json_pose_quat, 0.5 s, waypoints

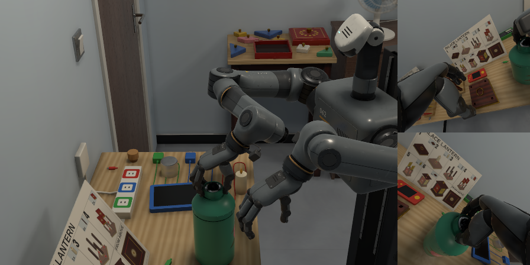R 524 69 1013, 3 1 -100, 93 -36 2, 44, tips 15 17 123, 26 76 125, 6 80 125, -15 69 121. L 487 310 1089, -1 1 -100, -100 8 1, 70, tips 17 -4 123, 28 -90 125, 6 -90 125, -16 -90 121. Camera 862 1086 1818, -25 -83 -51, -95 31 -4
{"right": {"position": [0.524, 0.069, 1.013], "rotation": [0.003, 0.823, 0.568, 0.013], "gripper": 0.044, "thumb": [0.015, 0.017, 0.123], "index": [0.026, 0.076, 0.125], "middle": [0.006, 0.080, 0.125], "ring": [-0.015, 0.069, 0.121]}, "left": {"position": [0.487, 0.310, 1.089], "rotation": [0.001, 0.679, -0.734, -0.006], "gripper": 0.070, "thumb": [0.017, -0.004, 0.123], "index": [0.028, -0.090, 0.125], "middle": [0.006, -0.090, 0.125], "ring": [-0.016, -0.090, 0.121]}}

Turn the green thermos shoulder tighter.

{"right": {"position": [0.523, 0.069, 1.002], "rotation": [-0.004, 0.859, 0.512, 0.002], "gripper": 0.030, "thumb": [0.021, 0.052, 0.113], "index": [0.024, 0.054, 0.119], "middle": [0.006, 0.062, 0.121]}, "left": {"position": [0.488, 0.310, 1.088], "thumb": [0.017, -0.003, 0.124], "index": [0.027, -0.090, 0.125]}}
